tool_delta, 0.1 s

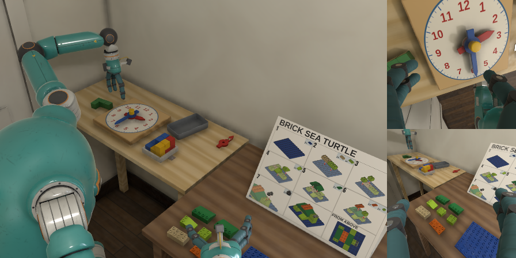R 69 787 680, 3 28 96, 99 -13 1, 126, tips 0 -75 146, 12 74 147, -12 74 147. L -316 883 1494, 8 98 -16, 52 -18 -84, 99, tips 0 59 145, 12 -58 147, -12 -57 147. Base. Camera 1013, 0 58 81, 100 -1 0

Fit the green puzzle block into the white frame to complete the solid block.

R500500500 L495468497504494483501t500500500i500500500m500500500
